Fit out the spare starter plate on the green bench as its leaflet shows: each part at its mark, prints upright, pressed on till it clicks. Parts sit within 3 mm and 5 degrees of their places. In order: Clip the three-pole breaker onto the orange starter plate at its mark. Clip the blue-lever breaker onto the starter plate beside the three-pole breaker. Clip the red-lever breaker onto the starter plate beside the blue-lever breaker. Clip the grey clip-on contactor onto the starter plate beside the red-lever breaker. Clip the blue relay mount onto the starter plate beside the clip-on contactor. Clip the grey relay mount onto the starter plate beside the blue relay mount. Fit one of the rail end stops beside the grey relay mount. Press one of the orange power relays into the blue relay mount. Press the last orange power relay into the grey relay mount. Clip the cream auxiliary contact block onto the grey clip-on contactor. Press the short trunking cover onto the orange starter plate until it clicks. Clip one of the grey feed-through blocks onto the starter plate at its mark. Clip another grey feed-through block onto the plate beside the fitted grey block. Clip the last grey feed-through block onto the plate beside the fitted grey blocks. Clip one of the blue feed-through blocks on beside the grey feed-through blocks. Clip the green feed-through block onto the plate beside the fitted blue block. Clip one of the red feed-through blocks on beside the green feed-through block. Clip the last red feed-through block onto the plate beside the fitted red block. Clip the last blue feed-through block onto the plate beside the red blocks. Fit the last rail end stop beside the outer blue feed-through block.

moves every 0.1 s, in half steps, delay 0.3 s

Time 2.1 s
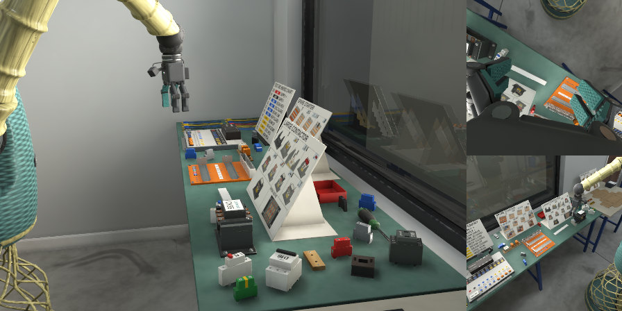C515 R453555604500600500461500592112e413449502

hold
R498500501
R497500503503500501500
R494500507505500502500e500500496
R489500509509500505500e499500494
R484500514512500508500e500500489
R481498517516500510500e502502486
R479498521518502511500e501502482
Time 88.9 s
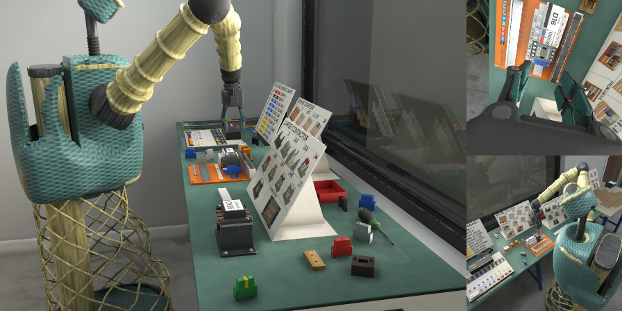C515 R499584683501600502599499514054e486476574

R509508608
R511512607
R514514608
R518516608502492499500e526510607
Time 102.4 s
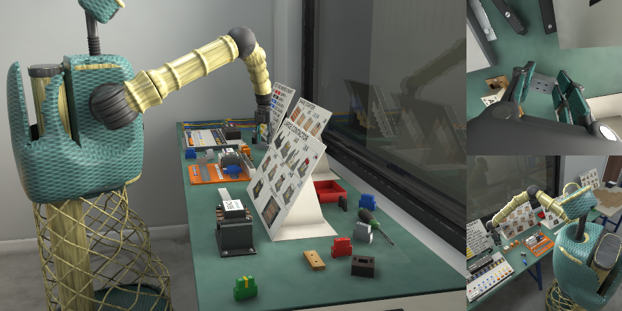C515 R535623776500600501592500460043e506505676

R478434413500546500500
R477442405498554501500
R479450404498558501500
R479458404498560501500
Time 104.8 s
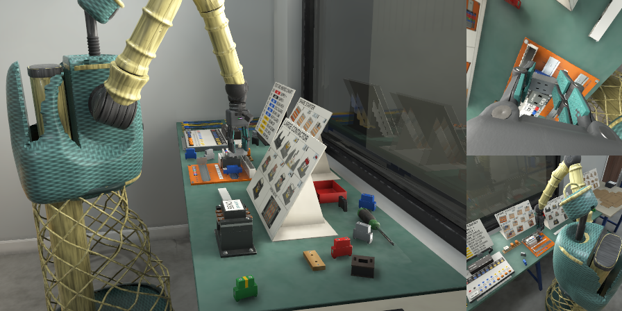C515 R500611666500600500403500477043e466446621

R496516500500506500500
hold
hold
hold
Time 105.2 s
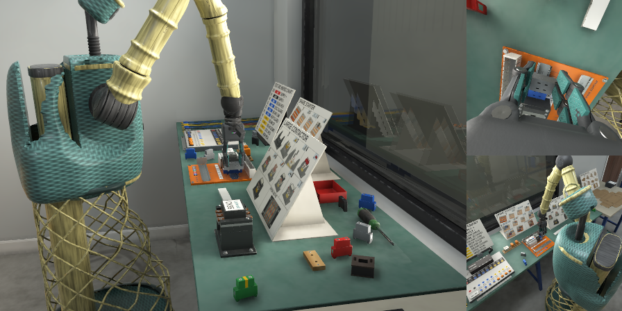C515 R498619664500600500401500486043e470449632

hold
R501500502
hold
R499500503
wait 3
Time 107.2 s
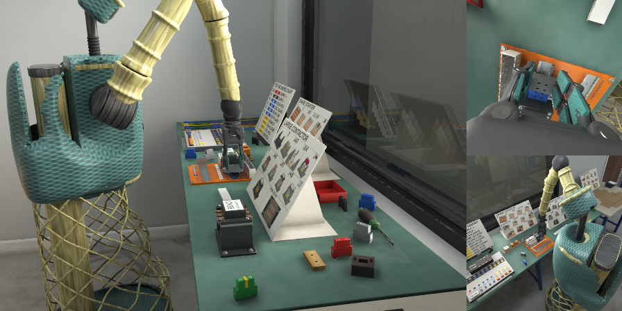C515 R498622667501600500401501486043e472451638

R500518500497500499500
R500522500
R501528497
R501532497496500500500
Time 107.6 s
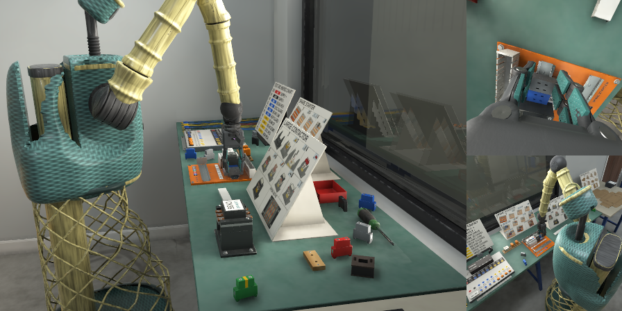C515 R498625667501600500401501486043e474452642

R501532497
hold
hold
R500516500498500501500
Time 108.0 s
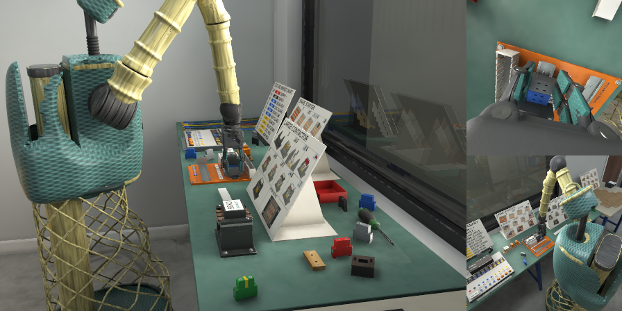C515 R498625667502600501401502486044e474453642

R500506500500500500500
R498500501
R500496500
R501494502
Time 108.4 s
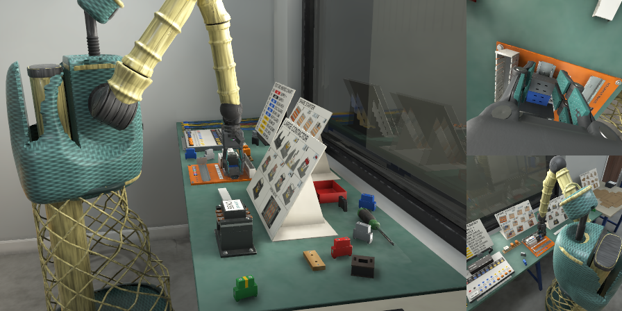C515 R498626667501600501401502486043e474453642

R500494500
hold
hold
R500494500500500500514
hold
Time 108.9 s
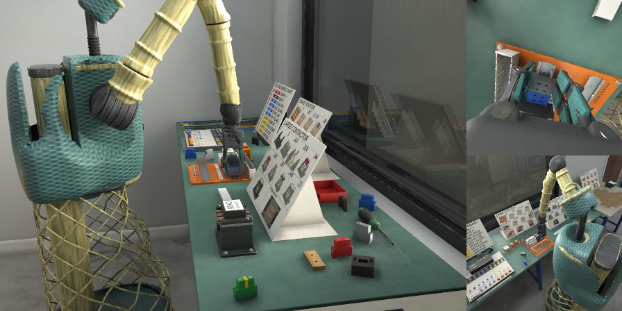C515 R498626667501600500401501486043e474452642

hold
hold
hold
hold
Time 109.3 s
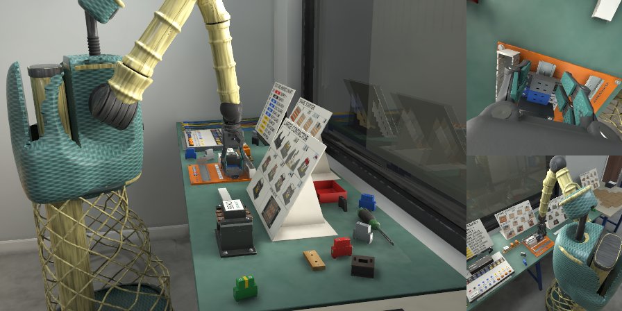C515 R498625667501600500401502486057e473452642

R498500501
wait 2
R501488502
R499474503
R498452514500496500500
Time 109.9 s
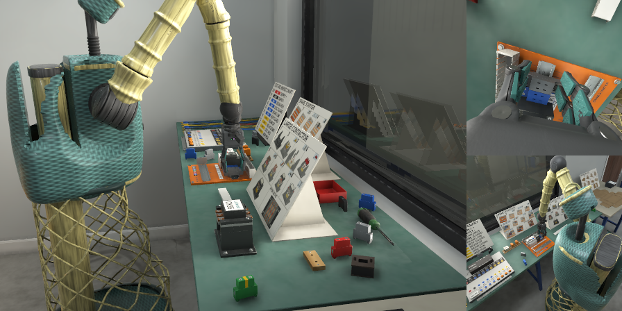C515 R498625667501600500401501486057e473452642

R499436531500490500519
R506430552500482500500
R512432569500474500500e491492441
R520440583500466500500
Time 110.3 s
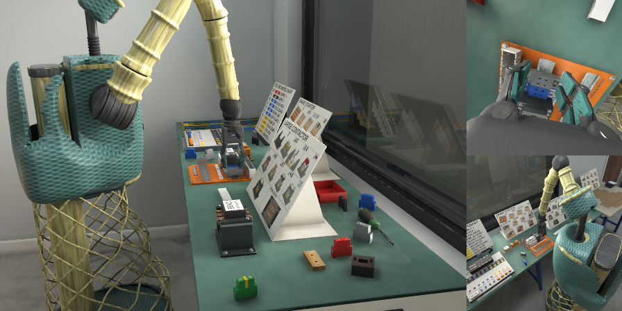C515 R498617669501600500401501484057e467447634

R527452589501464502500
R528464595501460502500
R530474601501458502500
R530484601500456500500
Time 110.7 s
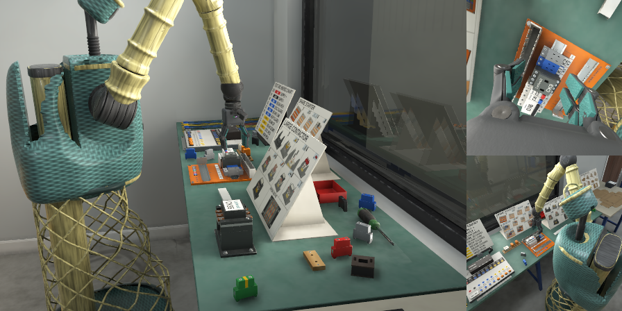C515 R501603685502600500407502463076e468447626

R533490602502454499500
R531496602503452501500
R529502603501450502500
R527508604500448500500
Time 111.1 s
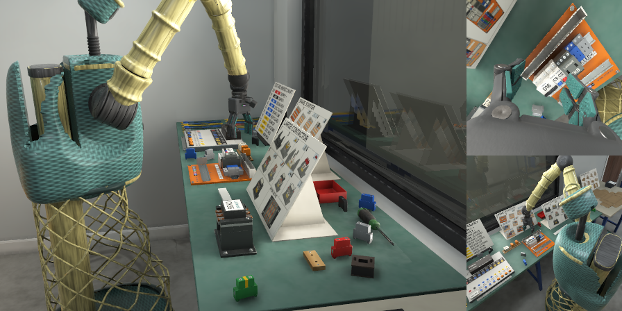C515 R507598706501600500423501436076e478454630

R526512605502448499500
R523514604502450499500
R522518602502450499500
R518520604502450499500
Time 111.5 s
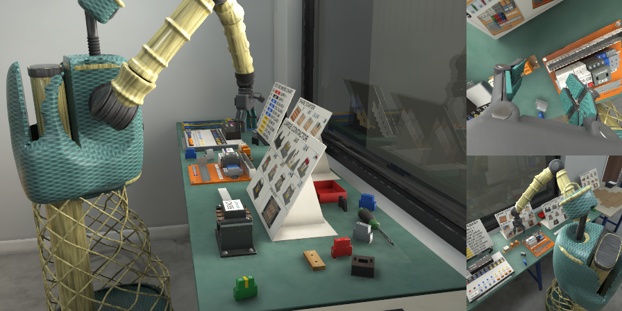C515 R514598728500600500453500412076e490466641

R517522604502450499500e531560569
R514526603502452499500e525562574
R512528604502454499500e521566576
R509530603502456499500e517568576
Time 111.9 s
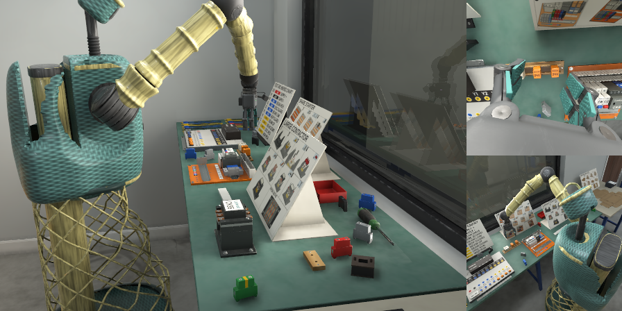C515 R519602751500600500489500401076e498479655

R507532602502458499500e511568578
R504534601502462499500e506568581
R502536600502466499500
R497538596502470499500
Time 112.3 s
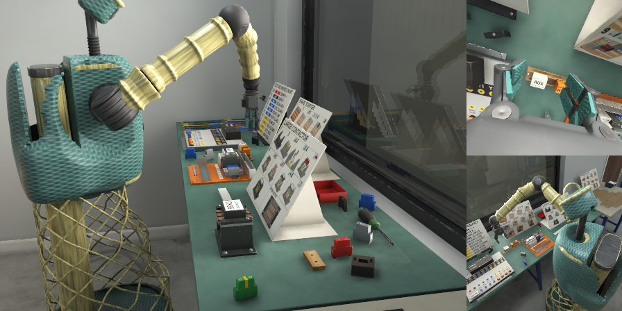C515 R521608773500600499523500403076e502494672

R495538586502476499500
R496532554501484497500
R497522523501490497500
R500512504
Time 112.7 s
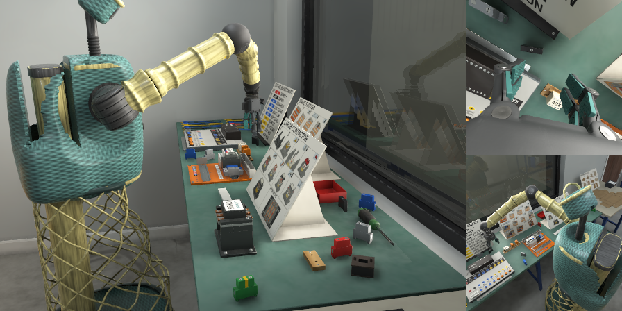C515 R521615794499600499546500411076e502509689

hold
hold
hold
hold
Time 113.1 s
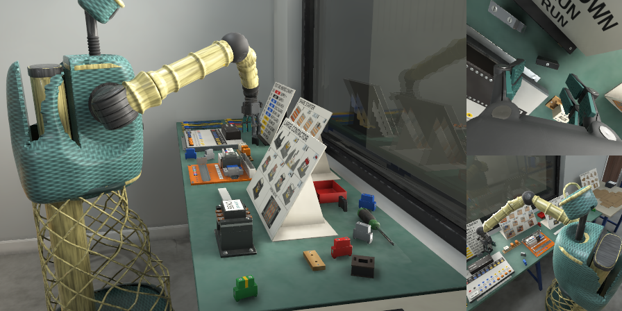C515 R521619799500600499552499414076e501512692

hold
hold
R501510497500500500485
R501522497500498500500
R502532499500496500500
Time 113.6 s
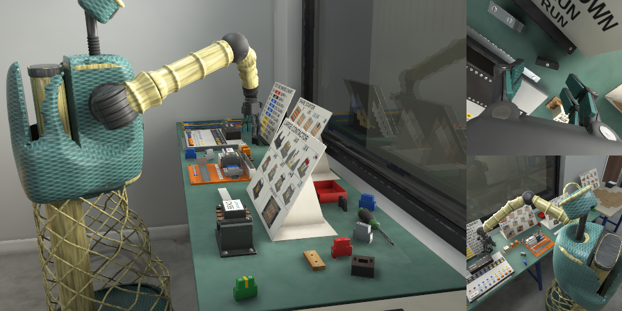C515 R521619799500600500551500414076e501512692

R500536500500496500495
R500530500
R500520500500500500480
R500510500
